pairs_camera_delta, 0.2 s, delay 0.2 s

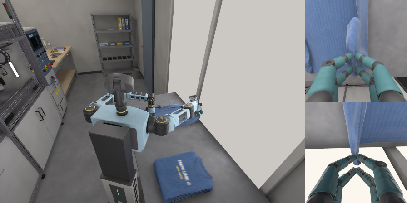R 471 123 1406, 42 68 60, -26 -54 80, 0, tips 18 -6 132, 19 9 132, -19 5 132, -19 -5 131. L -14 153 1298, -1 83 56, 22 54 -81, 0, tips 19 3 131, 19 -12 131, -19 -13 130, -19 4 132. Base. Camera 1810, 1 -83 -56

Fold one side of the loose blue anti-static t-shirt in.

R: position x=-1 y=-5 z=+5 rotation rx=-0.2 ry=+0.4 rz=-0.6 thumb thumb_x=+0 thumb_y=+17 thumb_z=-9 index index_x=+0 index_y=-24 index_z=-13 middle middle_x=+0 middle_y=-22 middle_z=-13 ring ring_x=+0 ring_y=+22 ring_z=-13 | L: position x=-3 y=-4 z=+12 rotation rx=+0.5 ry=+1.0 rz=+0.7 thumb thumb_x=+0 thumb_y=-27 thumb_z=-20 index index_x=+0 index_y=+40 index_z=-30 middle middle_x=+0 middle_y=+39 middle_z=-28 ring ring_x=+0 ring_y=-39 ring_z=-34 | base forward=+0 left=+0 turn_left=+0.0
